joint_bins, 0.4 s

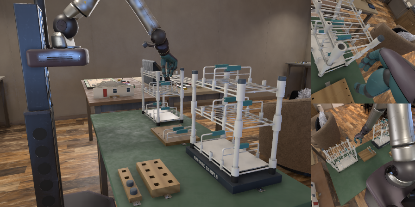R joints 19 47 7 100 -111 -26 64, 578 -20 324, 0 0 -100, 78 63 0, 36, tips 15 21 125, 24 72 126, 7 72 125, -10 40 66, -21 39 59. Torso joints 887. Base. Camera 83 -1282 481, 31 92 -23, 95 -32 -1

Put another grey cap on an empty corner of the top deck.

170 142 130 134 150 126 83 97 128 128 128 128 128 128 128 128 128 128 128 128 128 128 128 128 128 128 128
